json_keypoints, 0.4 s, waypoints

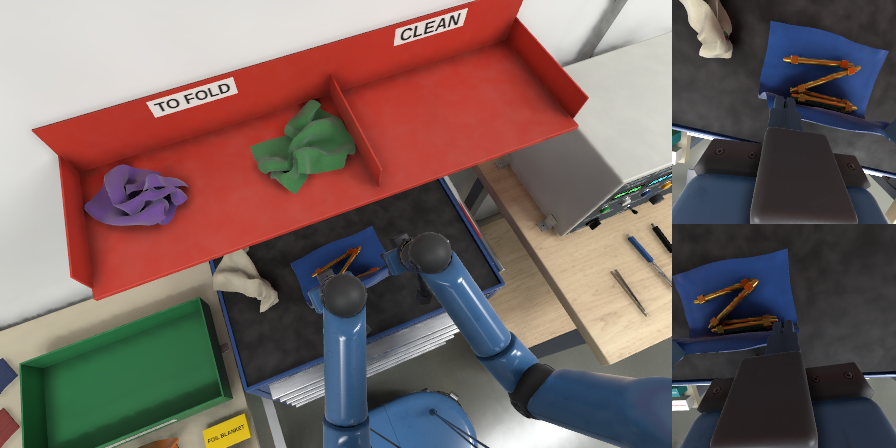R 519 -79 108, 37 4 -93, 9 -100 0, 3. L 503 94 107, 37 4 -93, 11 -99 0, 3. Base. Camera 238 157 991, 42 -14 -90, -37 -93 -2
{"right": {"points": [474.6, -83.2, 219.4, 518.3, -67.7, 108.1, 520.2, -90.3, 108.0]}, "left": {"points": [459.2, 89.4, 218.5, 504.6, 82.7, 107.0, 502.1, 105.9, 107.0]}, "base": [0.0, 0.0, 0.000]}

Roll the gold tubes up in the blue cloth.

{"right": {"points": [474.6, -83.2, 219.4, 518.3, -69.0, 108.1, 520.1, -89.0, 108.1]}, "left": {"points": [459.2, 89.4, 218.5, 504.5, 83.7, 107.0, 502.2, 104.9, 107.0]}}
